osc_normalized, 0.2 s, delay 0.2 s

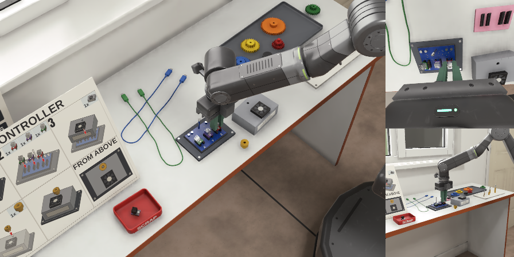R 577 303 783, 1 0 -100, -17 -99 0, 11. Camera 64 1062 1980, 37 -47 -80, -79 -61 0

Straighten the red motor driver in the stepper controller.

[0.006, 0.007, -0.039, 0.000, 0.016, 0.000, 0.85]
